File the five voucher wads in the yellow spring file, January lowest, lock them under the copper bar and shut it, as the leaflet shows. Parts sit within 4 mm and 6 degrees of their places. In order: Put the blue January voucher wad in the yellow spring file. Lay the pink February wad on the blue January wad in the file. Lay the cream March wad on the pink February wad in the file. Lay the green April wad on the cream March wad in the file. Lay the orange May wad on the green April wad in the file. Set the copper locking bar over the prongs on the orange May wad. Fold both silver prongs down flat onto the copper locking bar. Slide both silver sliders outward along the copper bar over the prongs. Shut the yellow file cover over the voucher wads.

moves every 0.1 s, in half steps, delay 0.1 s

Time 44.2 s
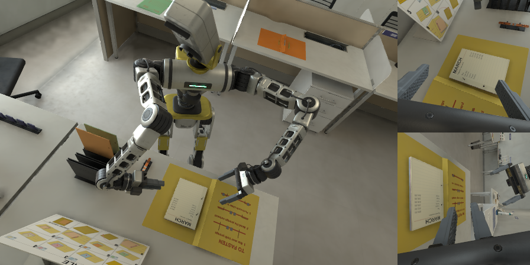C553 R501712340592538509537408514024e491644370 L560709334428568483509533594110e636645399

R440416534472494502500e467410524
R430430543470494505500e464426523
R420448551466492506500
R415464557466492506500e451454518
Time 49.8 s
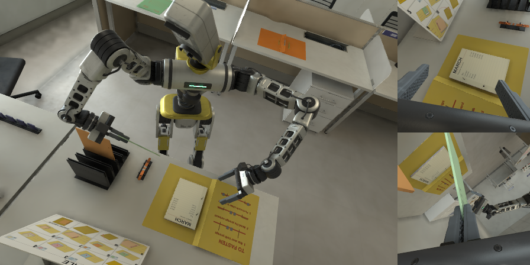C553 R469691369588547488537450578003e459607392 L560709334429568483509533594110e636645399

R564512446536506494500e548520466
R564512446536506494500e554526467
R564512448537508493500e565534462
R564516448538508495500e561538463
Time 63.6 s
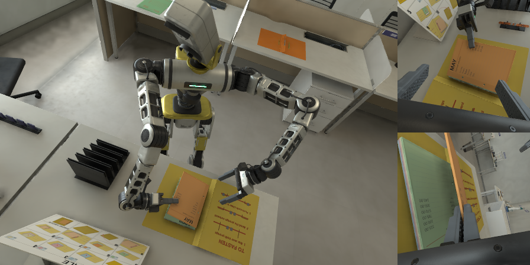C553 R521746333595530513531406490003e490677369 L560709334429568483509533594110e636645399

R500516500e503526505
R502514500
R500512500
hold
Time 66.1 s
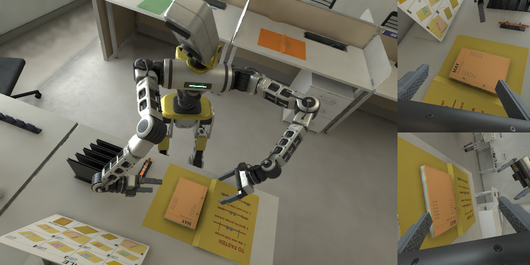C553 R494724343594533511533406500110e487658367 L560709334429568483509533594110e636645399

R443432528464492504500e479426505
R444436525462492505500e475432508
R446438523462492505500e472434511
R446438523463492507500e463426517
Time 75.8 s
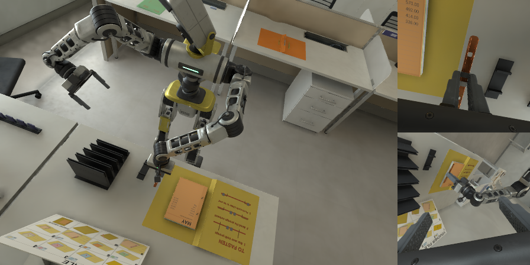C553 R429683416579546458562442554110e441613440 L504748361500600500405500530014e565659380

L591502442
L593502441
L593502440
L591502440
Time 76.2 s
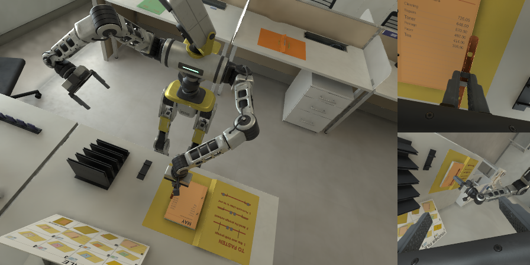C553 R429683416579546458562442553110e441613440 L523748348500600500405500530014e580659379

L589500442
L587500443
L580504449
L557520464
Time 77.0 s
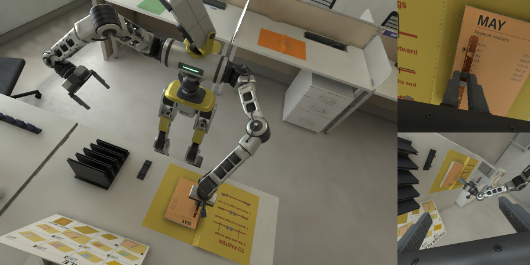C553 R429684416579546458562442553110e441612440 L546753334500600500405500530014e590664379

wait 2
L510502500500502500500
L520502499
L516504498
L506506499
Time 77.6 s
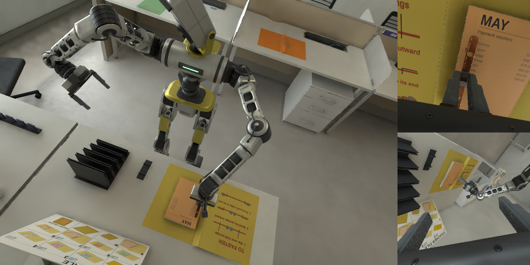C553 R429683416579546458562442553110e441612440 L549753333500600500405500531014e592664380

L500512500
L500514500
L500518500
L500520500
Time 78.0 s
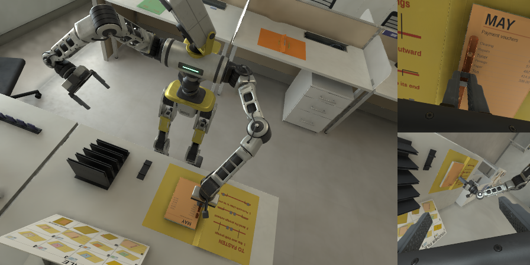C553 R429683416579546458562442553110e441612440 L549756333500600500405500531014e591666380

L500522500
L500518500
L498514500
L498512500
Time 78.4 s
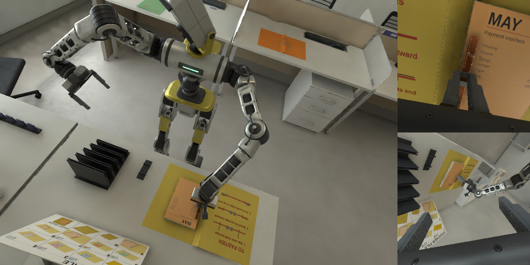C553 R429683416579546458562442553110e441612440 L549760333500600500405500531014e590668380

L500510500
L502508500
hold
hold
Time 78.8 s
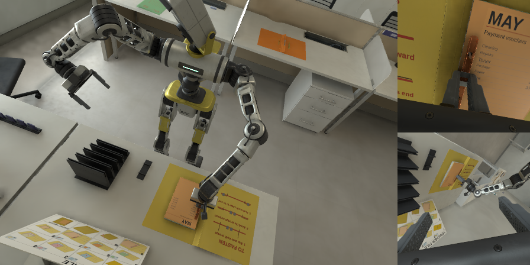C553 R429683416579546458562443554110e441612440 L549761333500600500405500531014e589669380

L502504500500500500510
L502498500
L500488500
L500478498
L500478498500492500500
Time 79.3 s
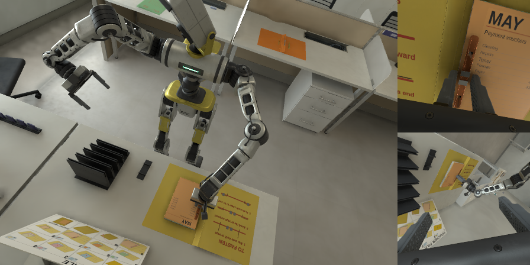C553 R429684416579546458562442553110e441612440 L549759333500600500405500531024e590667380

L500484498500476500500
L500490500500442500500
L500496500500410500500
L500500500500392500500
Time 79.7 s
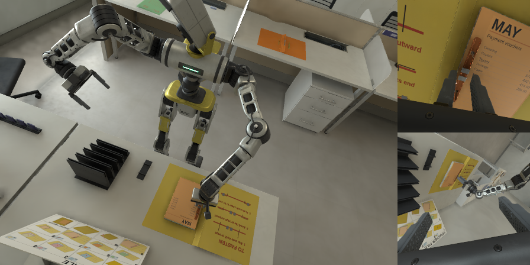C553 R429683416579546458562442553110e441612440 L549756333500600500400500502024e591666380

L500500500500388500500e502506500
L500500500500388500500
L500502502500392500500
L500500500500404500500
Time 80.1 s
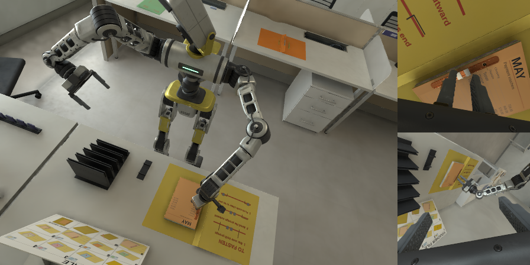C553 R429683416579546458562442553110e442613440 L549757333500600500430500429024e591666380

L500500500500424500500
L500498498500456500500
L498500500500484500540
L500500500500498500540
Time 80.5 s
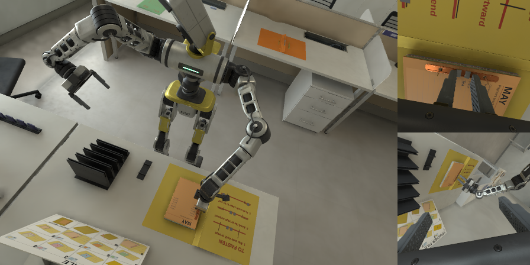C553 R429683416579546458562443554110e442613440 L549756333500600500468500405024e590665380

L500500500500500500540
L500500500500500500517
hold
hold
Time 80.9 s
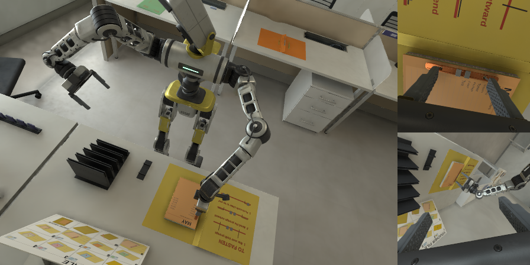C553 R429683416579546458562442553110e442613440 L549757333500600500469500405080e590665380

L500502500
L500508500
L500514500
L500518500
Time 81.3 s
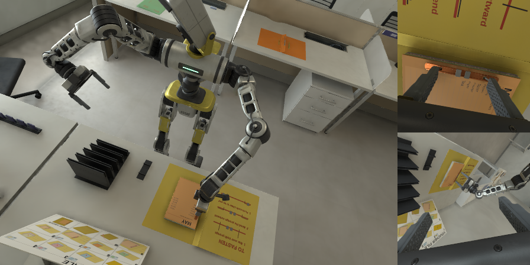C553 R429683416579546458562443554110e442613440 L549758333500600500469500405080e590666380

L500518500
L500516502
L500514502502500500518
L502514501
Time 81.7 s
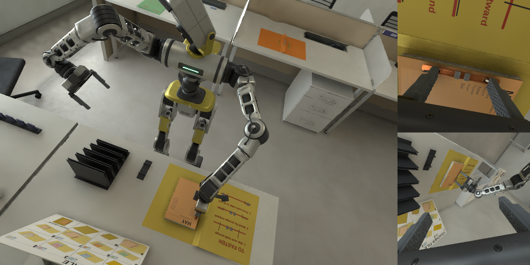C553 R429683416579546458562443554110e442613440 L548760333500600500469500405091e589668380

L502512501
hold
L502504501
L502492501
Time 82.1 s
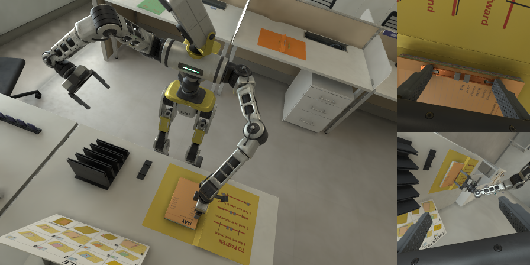C553 R429683416579546458562443554110e442613440 L548760333500600500469500405098e589668380

L502480501
L500480500
hold
hold
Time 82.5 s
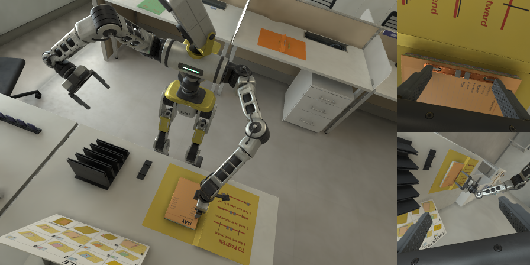C553 R429683416579546458562442553110e442613440 L549758333500600500469500405098e590666380

hold
L500504500500500500460
L500506500502500500460
L500506500502500500460
L500502500500500500460
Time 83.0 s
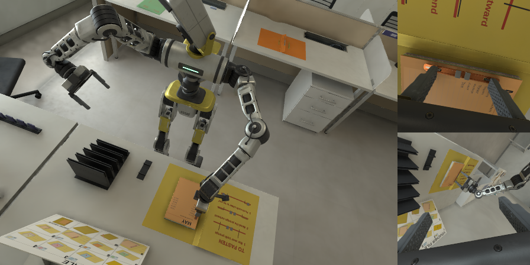C553 R429683416579546458562443553110e442613440 L549758333500600501469501405058e589667380

L500500502500500500460
L500500500500500500460
L500500500500500500460
L500500500500500500460
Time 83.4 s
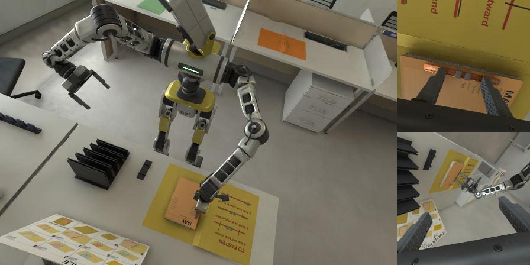C553 R429683416579546458562443553110e442613440 L549759333500600501469501405037e589667380

L500500500500500500487
hold
L500500500
L500502500
L500508500
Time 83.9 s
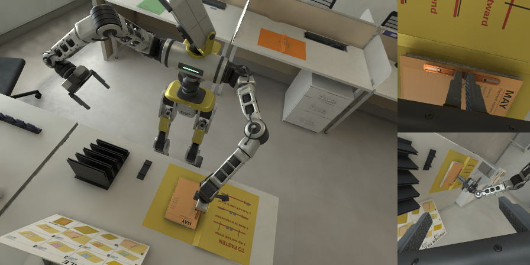C553 R429683416579546458562442553110e442613440 L549759333500600501469501405008e589667380

L500516500
L500520500
L500520502500500500523
L500522502
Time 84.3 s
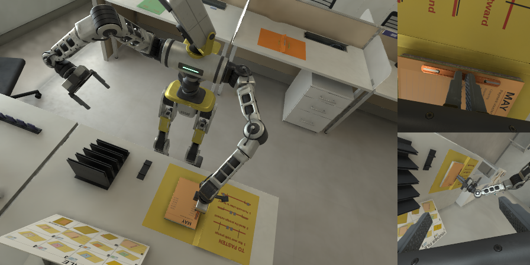C553 R429683416579546458562443554110e442613440 L549760333500600500469500405008e589668380

hold
hold
L504522507502502500529
hold
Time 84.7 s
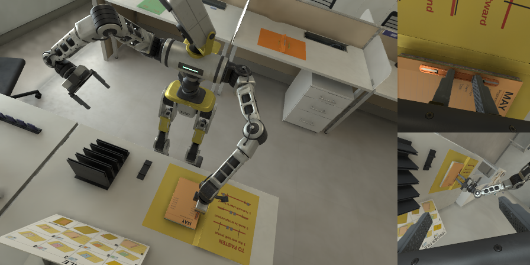C553 R429683416579546458562443554110e442613440 L548760332500600500469500405045e589669380

hold
hold
L501522506501500498528
hold
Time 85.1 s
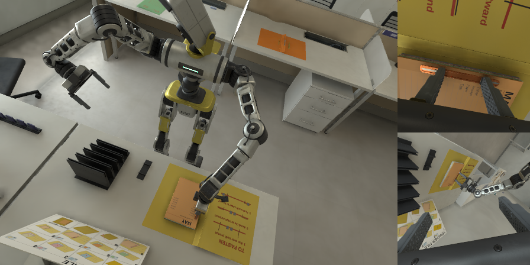C553 R429683416579546458562443554110e442613440 L548760333500600500469500405088e589669380

hold
hold
L503522505502502500515
hold
L503524505
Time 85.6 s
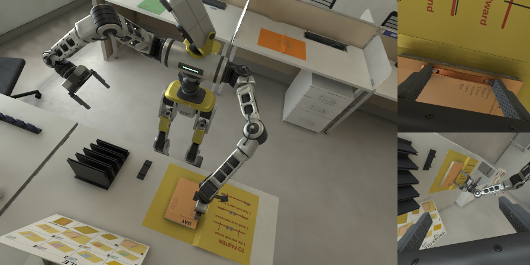C553 R429683416579546458562443554110e442613440 L548760333500600500469500405102e589669380

L503524505502500500500
L503520505502500500508
L502504501
L501484498
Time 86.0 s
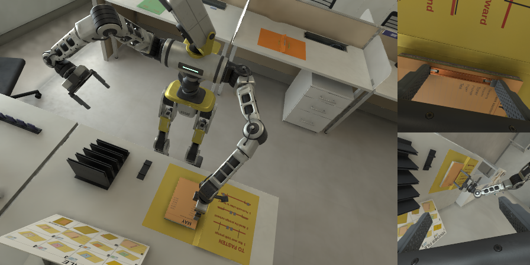C553 R429684416579546458562443554110e442613440 L548760333500600500469500405110e589668380

L501458498
L500442498
L500460500
hold
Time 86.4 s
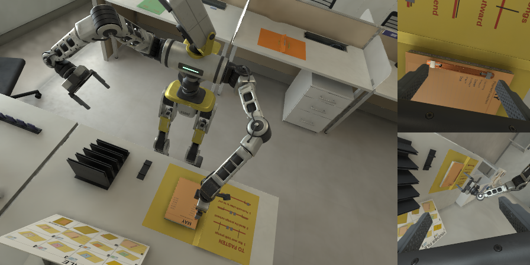C553 R429683416579546458562443554110e442613440 L548751332500600500469500405110e591663380

hold
hold
hold
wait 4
L516488498494506520460
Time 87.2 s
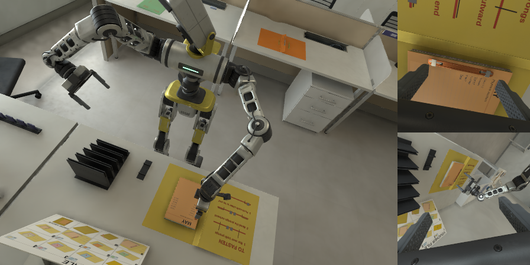C553 R429683416579546458562442553110e442613440 L548751332500600501469501405110e591663380

L533474499487512540500
L541466501477514552500
L537466508472514556500
L532470515468512555500
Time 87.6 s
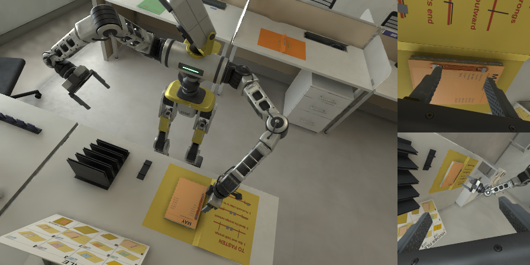C553 R429683416579546458562442554110e442613440 L555745333467593488464475410070e617663389

L525476521463508554500
L515480527458504551500
L506482534457498545500
L498484537457490535500
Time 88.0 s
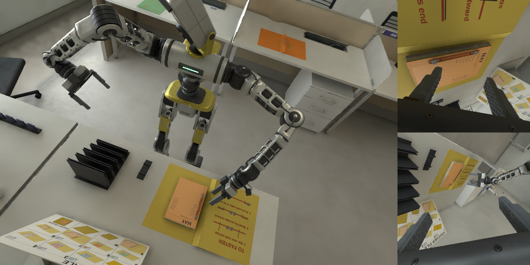C553 R429683416579546458562442554110e442613440 L559740338436568465476439424070e636669406

L500490543461484526500
L510500559464486512500
L526512576467488497500
L541522589469490482500
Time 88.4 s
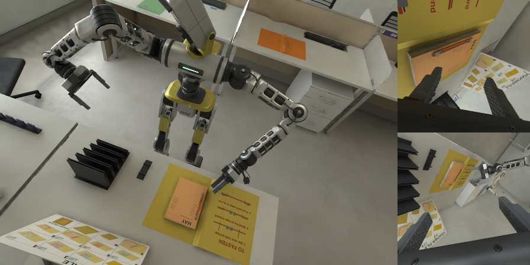C553 R429683416579546458562442553110e442613440 L562740351435549442490419443070e644670417

L553534597475490473500
L555542594480490466500
L549546579484490465500
L524552533490494476500
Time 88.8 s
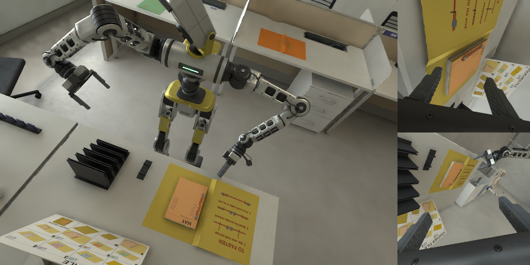C553 R429683416579546458562443554110e442613440 L573748370452552430474415454070e648669425

L502552491
L493534479
hold
L500500498
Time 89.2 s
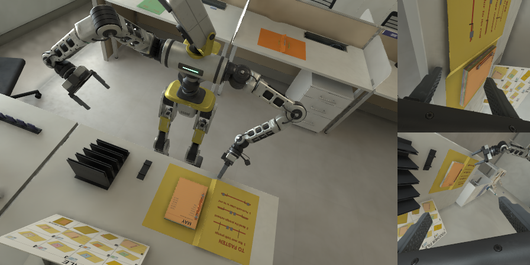C553 R429684415579546458562442553110e442613440 L573756369454553429471415455070e645673419

hold
L499502496502500500500
L496506484509500494500
L493508471516500490500
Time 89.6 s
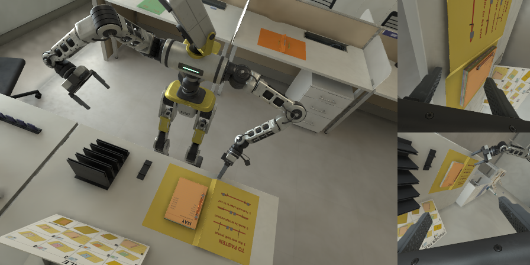C553 R429683416579546458562443554110e442613440 L573756367455556430470417453070e644672418

L491504471513502493500
L492502481
L492496494
L491490498
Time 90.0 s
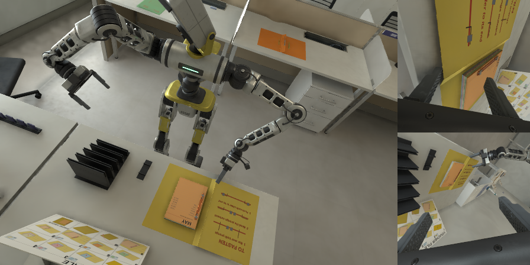C553 R429683416579546458562443554110e442613440 L571756364457561434467421448070e643672416

L493488497
L500494498498500500500
L508502500489500507500
L515506501480498513500
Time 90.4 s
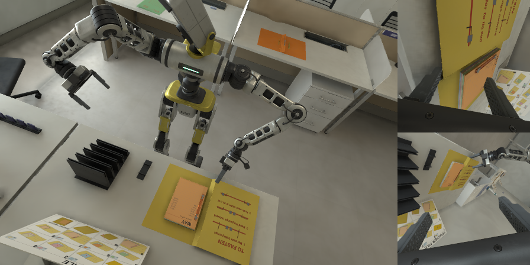C553 R429683416579546458562442553110e442613440 L571755363456558432468419451070e644672417

L515504505476498514500
L507498504477500516500
L512496497477500516500
L516498490478502513500
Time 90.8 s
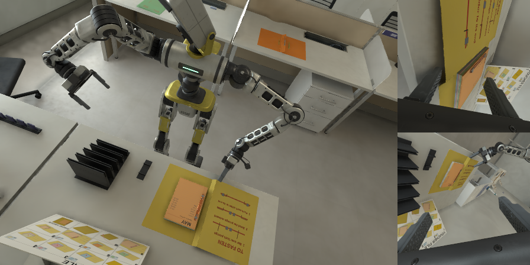C553 R429683416579546458562443554110e442613440 L574755364451541423478409466070e643676417

L509498494482504502500
L500498498488506491500
L494496501488506484500
L493492504488508482500
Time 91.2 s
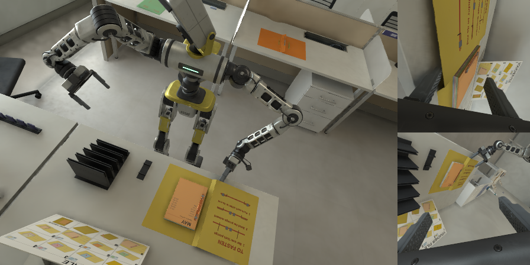C553 R429684416579546458562442553110e442613440 L574755363449534421474406476070e643677417

L489488507485510479500
L487486507484510475500
L486488509481512472500
L484488510481512472500
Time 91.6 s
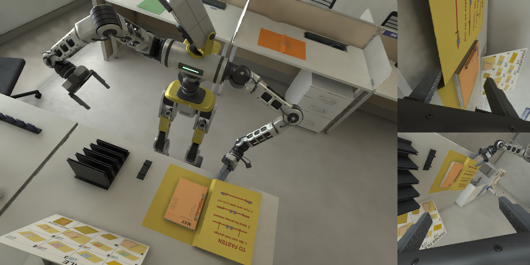C553 R429683416579546458562442553110e442613440 L572752365449534421456411490070e643676417

L482490510481514472500
L482490510481514472500
L482492510481514470500
L480494511479512470500
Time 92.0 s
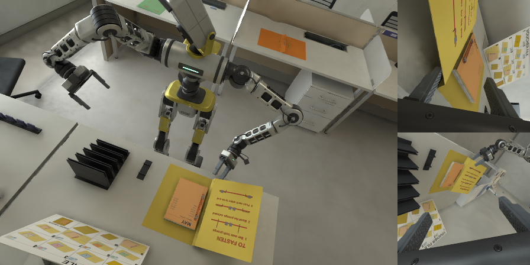C553 R429683416579546458562442553110e442613440 L568750367449535421437422507070e643676417

L480496511479512472500
L480498513481514472500
L480500513481514470500
L482500512481514470500
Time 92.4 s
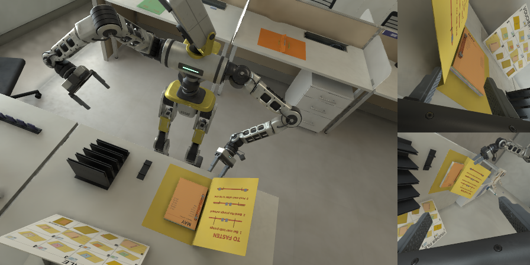C553 R429683416579546458562443553110e442613440 L564750369449534421423440524070e641678415

L484502510481514472500e488504484
L486502509481514472500e489506488
L487502507481512470500e495508495
L493500506481512470480e500506502
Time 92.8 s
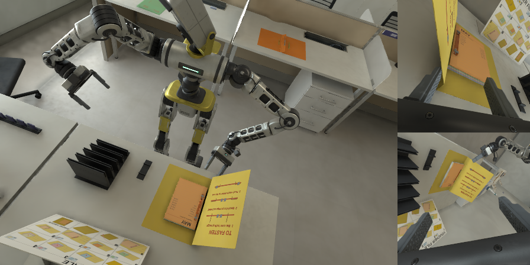C553 R429684416579546458562442553110e441612440 L561750371449534421416462538070e640680413

L512482497481514472500e514484515
L531464485481514472460e528464533
L538450477481512470474
L530444477481512470500
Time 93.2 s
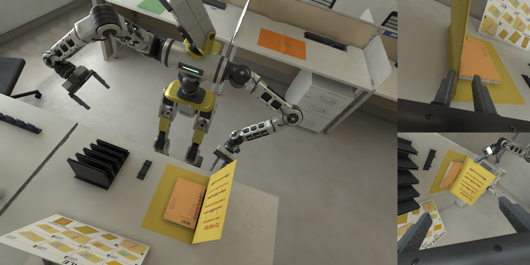C553 R429683416579546458562442553110e442613440 L566744369449534421414488550024e644674419

L503444485481514472500
L473452498481514472500
L453472509479514472500
L446492517479514470500
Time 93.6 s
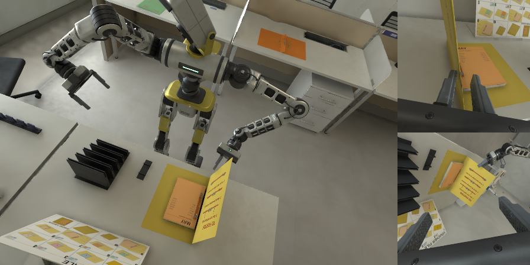C553 R429683416579546458562442554110e442612440 L562734368448534421420513558024e646671421

L445508519481512470500
L444516517481512470500
L441518510481512470500
L438518500481514472516e445534441
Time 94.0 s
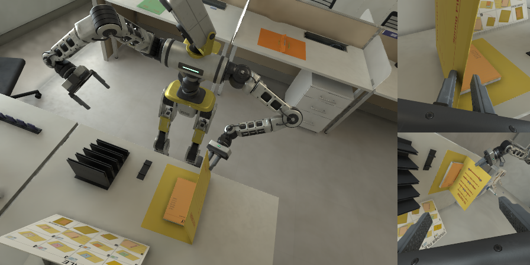C553 R429683416579546458562443553110e442612440 L550737371449534421431539561024e638678410

L450520497481514472500
L467522501481514470515
L479526505481512470500
L481528505481512472515
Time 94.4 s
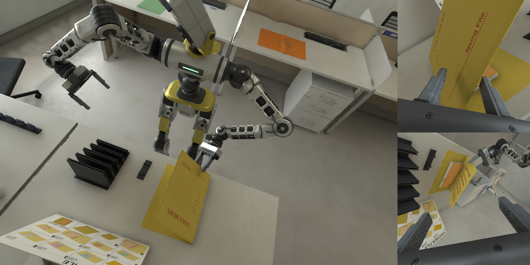C553 R429683416579546458562443553110e442612440 L542741371449534421448561560055e629683402

L482528502481514472500
L484526502481514470500
L487526505481512470500
L488530509481512472500e483526498
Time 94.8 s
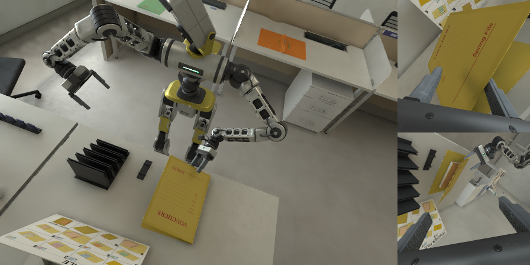C553 R429683416579546458562443553110e442612440 L538747372449534421469578554070e623687399

L490528510484512475500
L494524512487510478500
L498518509490508484500
L502514510493504489500
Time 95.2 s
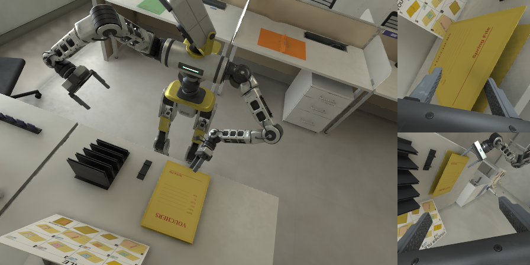C553 R429683416579546458562443553110e442612440 L537753374448534421487587547070e621691399

L505508513
L507502521
L510496533e514510517
L515490540500500500540e525510527
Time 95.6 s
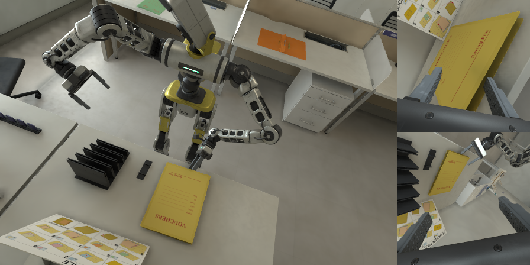C553 R429684416579546458562442553110e442612440 L538753378449534421489588546070e621693400

L523474546
L528460549
L529458547
L526462539
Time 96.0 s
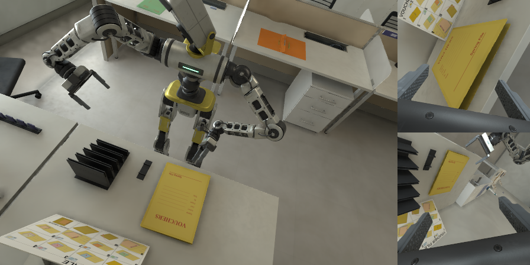C553 R429684416579546458562442554110e441612440 L544746388449535421489588546110e629691406

L517472527e529492526
L510484516e521498522
L506494507e511500512
hold
